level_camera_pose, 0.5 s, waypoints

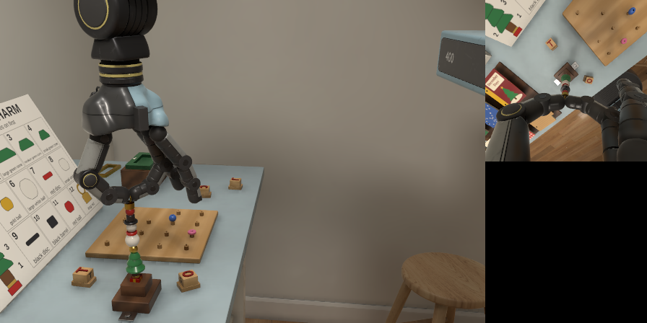R -169 284 684, 0 100 0, 81 0 59, 0, tips 0 -13 157, 30 100 175, 0 8 159, -30 94 176. Base. Camera 1261, 0 31 95, 100 0 0
R458571421500600500581500559000t500500500i500500500m500500500r500500500 B500500500

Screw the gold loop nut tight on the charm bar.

R458571420500600500598500521000t500499500
